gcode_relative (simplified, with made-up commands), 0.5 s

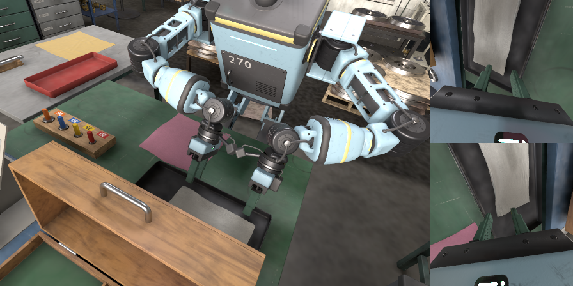R 564 33 65, 47 -2 -88, 88 -4 47, 41. L 570 216 63, 48 -3 -88, -88 3 -48, 41. Base. Camera 971 252 634, -68 -28 -68, -47 88 11

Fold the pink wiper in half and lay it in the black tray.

T1 G91 G1 X-67.7 Y-82.3 Z12.9 A0.3 B9.9 C1.0 S45.3
T2 G91 G1 X-71.0 Y-80.2 Z13.4 A0.3 B10.0 C0.7 S45.8
